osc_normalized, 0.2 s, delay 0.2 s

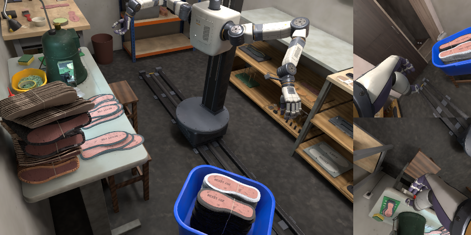R 437 -580 884, 91 -27 -32, -30 9 -95, 21, tips 15 28 125, 21 65 125, 4 65 126, -12 65 121, -27 67 109. L 281 741 879, 19 24 -95, -60 -74 -31, 39, tips 15 -20 124, 21 -74 125, 4 -74 125, -13 -75 121, -28 -76 109. Base. Camera 1391 1126 1706, -53 -55 -65, -75 66 6

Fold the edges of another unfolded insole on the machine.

[0.000, 0.000, 0.000, 0.000, 0.000, 0.000, 0.55, 0.000, 0.000, 0.000, 0.000, 0.000, 0.000, 0.000, 0.000, 0.000, 0.000, 0.000, 0.000, 0.000, 0.000, 0.000, 0.000, 0.000, 0.000, 0.000, 0.000, 0.000, 0.18, 0.000, 0.000, 0.000, 0.000, 0.000, 0.000, 0.000, 0.000, 0.000, 0.000, 0.000, 0.000, 0.000, 0.000, 0.000, 0.022, 0.158, -0.164]
